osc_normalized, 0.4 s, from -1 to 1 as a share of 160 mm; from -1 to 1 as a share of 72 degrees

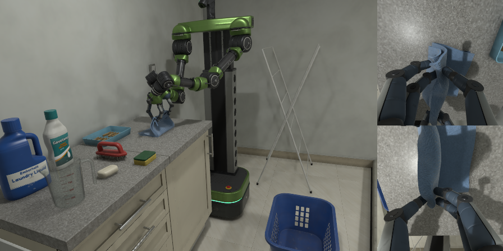R 561 -143 968, 17 7 -98, -4 -100 -7, 8, tips 0 -29 144, 12 -4 144, -12 -4 145. L 699 -129 973, 6 -5 -100, 2 -100 5, 11, tips 0 12 146, 12 -25 145, -12 -8 149. Camera 1941 679 1372, -86 -41 -30, -41 91 -7

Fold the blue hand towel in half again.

[-0.017, -0.074, -0.102, 0.006, -0.003, 0.000, 0.89, 0.000, 0.000, 0.000, 0.000, 0.000, 0.000, 0.000, 0.000, 0.000, -0.021, -0.048, -0.115, 0.003, -0.008, -0.001, 0.99, 0.000, 0.000, 0.000, 0.000, 0.000, 0.000, 0.000, 0.000, 0.000]
